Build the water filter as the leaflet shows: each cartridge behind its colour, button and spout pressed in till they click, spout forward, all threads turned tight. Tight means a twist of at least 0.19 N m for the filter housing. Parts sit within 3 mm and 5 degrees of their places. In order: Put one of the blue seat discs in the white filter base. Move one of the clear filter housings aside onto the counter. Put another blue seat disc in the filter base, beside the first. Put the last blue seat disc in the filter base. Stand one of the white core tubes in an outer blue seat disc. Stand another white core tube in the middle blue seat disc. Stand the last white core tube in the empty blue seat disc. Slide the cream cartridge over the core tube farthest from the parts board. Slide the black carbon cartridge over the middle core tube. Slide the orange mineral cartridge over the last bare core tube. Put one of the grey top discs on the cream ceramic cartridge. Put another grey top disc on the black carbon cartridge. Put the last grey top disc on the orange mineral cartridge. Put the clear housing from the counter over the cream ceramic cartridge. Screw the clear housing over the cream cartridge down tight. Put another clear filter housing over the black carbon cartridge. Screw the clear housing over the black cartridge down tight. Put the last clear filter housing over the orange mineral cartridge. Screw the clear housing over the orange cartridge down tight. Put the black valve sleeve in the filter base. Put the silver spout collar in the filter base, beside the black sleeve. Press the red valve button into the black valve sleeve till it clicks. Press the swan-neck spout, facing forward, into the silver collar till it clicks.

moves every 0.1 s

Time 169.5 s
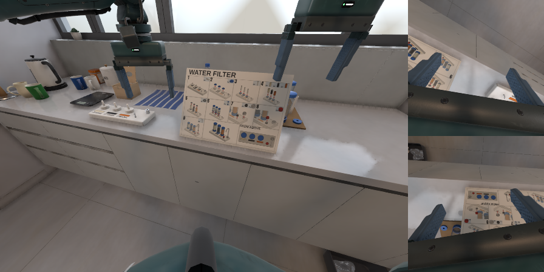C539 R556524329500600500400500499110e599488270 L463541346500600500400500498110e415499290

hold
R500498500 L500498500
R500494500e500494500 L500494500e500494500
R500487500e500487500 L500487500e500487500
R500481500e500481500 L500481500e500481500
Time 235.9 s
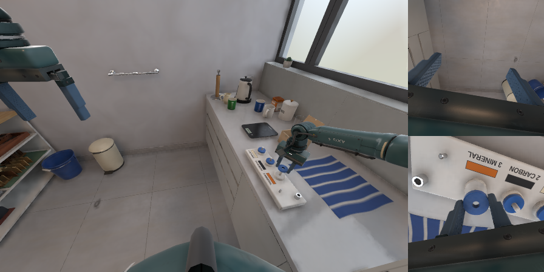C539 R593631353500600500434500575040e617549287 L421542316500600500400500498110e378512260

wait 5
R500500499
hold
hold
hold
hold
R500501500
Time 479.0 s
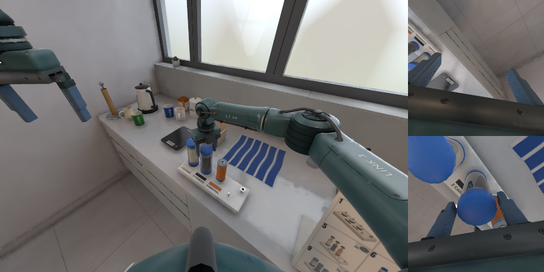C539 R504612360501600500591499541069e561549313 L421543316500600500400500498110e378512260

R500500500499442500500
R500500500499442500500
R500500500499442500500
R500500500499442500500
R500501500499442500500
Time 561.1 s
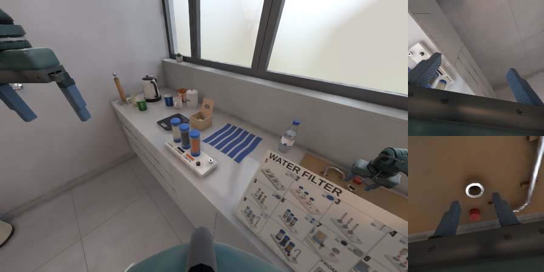C539 R671640338519597518431500573054e629557266 L421542316500600500400500499110e378512260

R500523500
R500520501
R500516500
R500510500
R500505500
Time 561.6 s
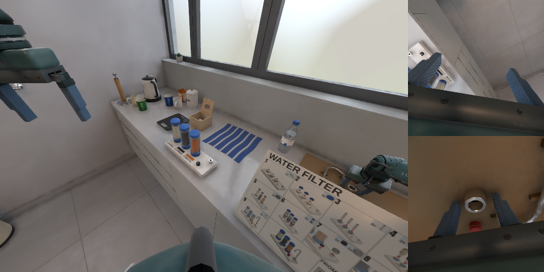C539 R671648338518597518431500573054e625563270 L421542316500600500400500499110e378512260

hold
hold
hold
R500500500500500499468
hold
hold
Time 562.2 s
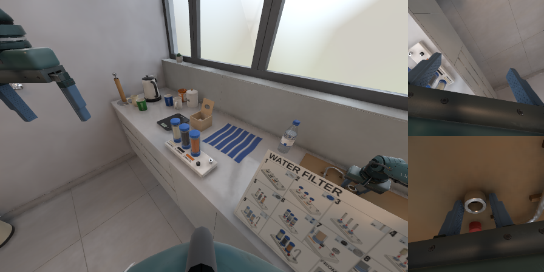C539 R671649338519597518431501572039e625563270 L421542316500600500400500498110e378512260

hold
R500500500
hold
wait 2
R499495500
R497488501
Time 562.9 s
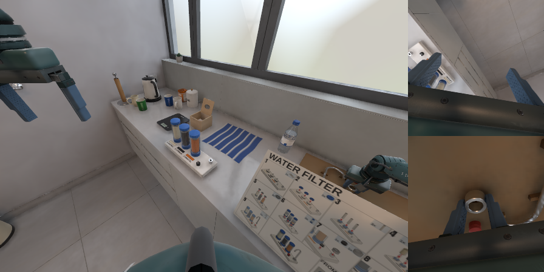C539 R671647338519596518431501573033e626562270 L421542316500600500400500498110e378512260

R492478502500499500500e509482491
R484471504500498501500
R474467506500497501500
R465466508500495501500
R458468510500495500500
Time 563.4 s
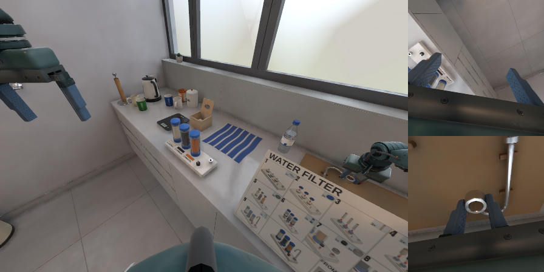C539 R659631341518597519427500568033e631553263 L421542316500600500400500498110e378512260

R455470510500495500500
R453472511500494500500
R453473511500494501500
R452473511499494501500
R452473512499494501500
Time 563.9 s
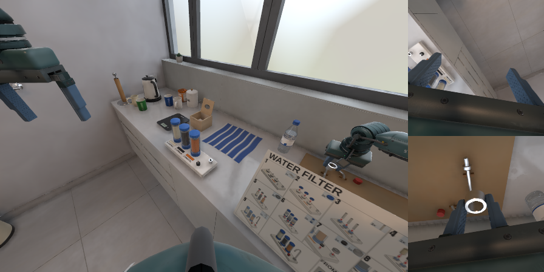C539 R634617346516597521421500561033e632548261 L421542316500600500400500498110e378512260

R452472512500494500500
R452473511500495500500
R452473511500495500500e494492516
R452475511500494501500e492491519
R451478511500494501500
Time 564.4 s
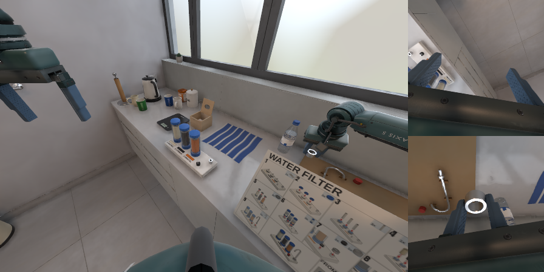C539 R612604351514597522415500553033e629545268 L421542316500600500400500499110e378512260

R450483512500494500500
R448489512500494500500
R447494512500493500500
R446498512500493500500
R445500513500493501500
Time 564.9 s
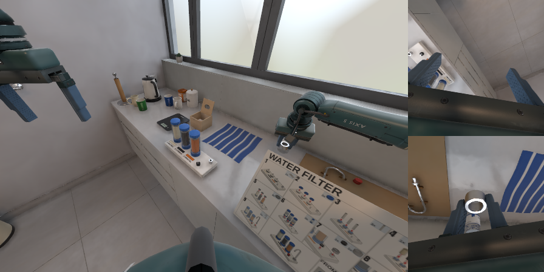C539 R582599358511597524409500542033e621544282 L421542316500600500400500498110e378512260

R445501512500494501500
R445501512500494500500e472498530
R447505512500494500500e470499528
R448510512500493500500
R451518511500494500500
